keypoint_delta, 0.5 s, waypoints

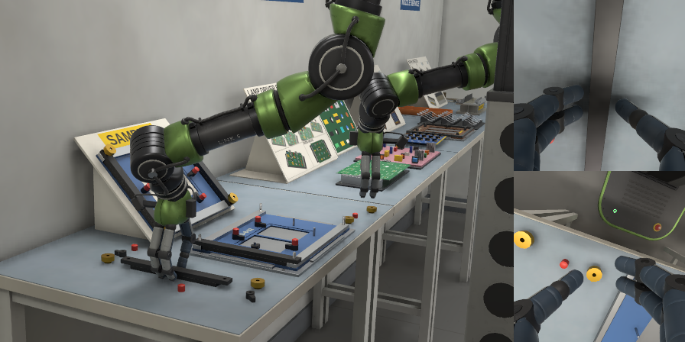R 264 386 1555, 0 100 -1, -3 0 -100, 31, tips 0 -25 145, 12 24 147, -12 24 146. L -140 457 1205, 0 100 0, 44 0 90, 32, tips 0 25 146, 12 -24 147, -12 -24 147. Base. Camera 468, 1 22 98, 100 -3 0

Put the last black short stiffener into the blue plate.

R500500500500500504500500495t500499500i500500500m500501500 L500500500492500484507500516t500490500i500509500m500511500 B500500500
